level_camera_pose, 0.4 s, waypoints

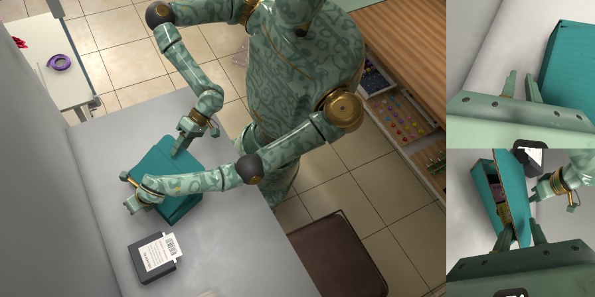R -77 963 486, -50 63 -60, -43 -78 -45, 37. L -207 1059 336, -38 92 8, 68 22 70, 20. Base. Camera 1117, 7 88 46, 100 -8 0
R481741372450563440457422455037 L448765334462592508568522570020 B500500500

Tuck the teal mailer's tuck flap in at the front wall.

R481741371444542428470409470037
